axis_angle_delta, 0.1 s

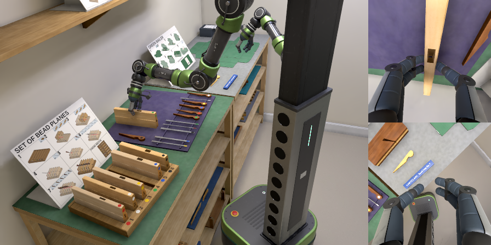R 503 -270 219, 34 -6 -94, -18 -98 0, 22, tips 0 -20 146, 12 19 147, -12 19 147. L 543 491 95, 20 8 -98, -54 84 -5, 18, tips 0 19 145, 12 -17 147, -12 -16 147. Base. Camera -811 1113 972, 69 -47 -55, -61 -79 -8

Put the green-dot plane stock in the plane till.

right position: 0.0 0.0 0.0; gripper: 2.2; thumb: 0.0 0.0 0.0; index: 0.0 0.0 0.0; middle: 0.0 0.0 0.0
left position: 0.0 0.0 0.0; gripper: 0.1; thumb: 0.0 -2.4 -1.1; index: 0.0 1.6 -0.7; middle: 0.0 1.6 -0.7
base: 0.0 0.0 0.0
